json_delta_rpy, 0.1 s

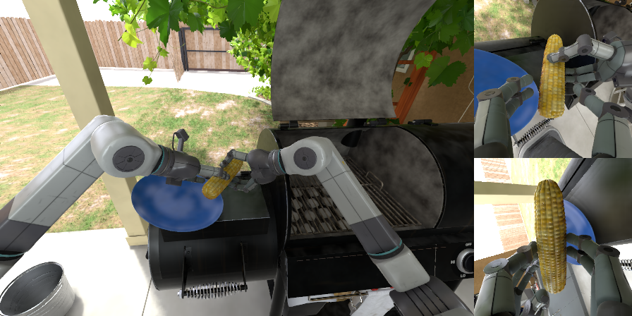R 604 -36 1115, 48 71 -52, -27 -44 -85, 40, tips 0 -30 145, 12 27 146, -12 27 146. L 565 12 1139, 48 -60 -65, -52 -78 34, 62, tips 0 41 145, 12 -39 146, -12 -39 146. Camera 149 -9 1461, 84 -9 -54, -10 -100 1

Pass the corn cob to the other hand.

{"right": {"grip": 0.20}, "left": {"position": {"x": 5.6, "y": -6.7, "z": -7.6}, "grip": 0.45, "thumb": {"thumb_x": 0.0, "thumb_y": 4.1, "thumb_z": 0.2}, "index": {"index_x": 0.0, "index_y": -2.6, "index_z": 0.0}, "middle": {"middle_x": 0.0, "middle_y": -2.6, "middle_z": 0.0}}}
